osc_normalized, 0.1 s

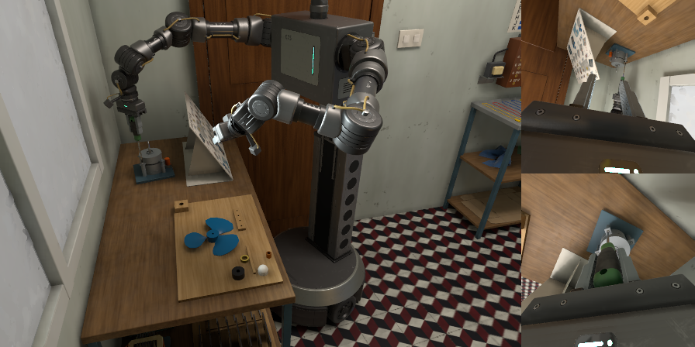R 671 -344 228, 0 0 -100, 40 -92 0, 33. L 531 114 326, 0 -78 -62, 100 0 0, 40. Base. Camera 1038 1063 842, -48 -71 -52, -82 57 -2

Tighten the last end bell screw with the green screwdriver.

[0.002, -0.003, 0.000, 0.004, 0.003, 0.350, 0.64, 0.000, 0.000, 0.000, 0.000, 0.000, 0.000, 0.27, 0.000, 0.000, 0.000]
